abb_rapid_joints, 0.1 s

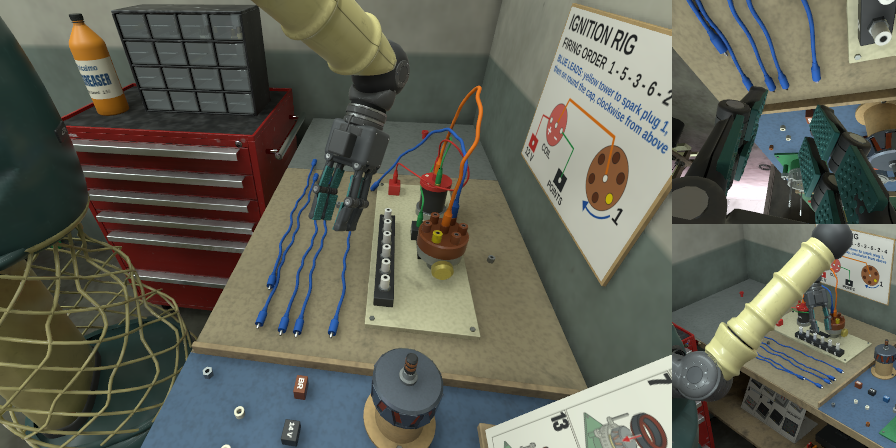R joints 138 35 18 99 -54 -85 -3, 661 -433 184, -43 -28 -86, 49 -87 4, 40. Torso joints 657. Base. Camera 507 -868 520, 27 74 -61, 94 -35 -1
MoveAbsJ [138.3,35.3,18.3,98.8,-53.9,-85.0,-2.6], vmax, fine, tool0;
g_MoveTo 39.5;
Set_torso [656.6];
Set_base [0.0,0.0,0.0];

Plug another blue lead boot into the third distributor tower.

MoveAbsJ [135.6,33.0,17.5,98.6,-57.0,-87.9,-7.3], vmax, fine, tool0;
g_MoveTo 44.7;
